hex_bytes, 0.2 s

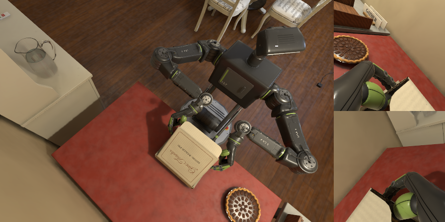R 125 856 268, -18 43 -88, -95 16 28, 2, tips 14 42 123, 24 58 126, 11 60 129, -10 43 56, -22 42 51. L 297 857 123, -86 44 -28, -38 -16 91, 4, tips 14 -41 122, 24 -59 127, 8 -60 127, -10 -43 56, -22 -42 51. Base. Camera 1005, 9 91 41, 100 -10 0

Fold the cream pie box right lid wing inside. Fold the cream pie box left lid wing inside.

7F58037FB800800800FEB8008008008008008008008008008008008008008008007EA7F57EF800800800FFF800800800800800800800800800800800800800800800800800800
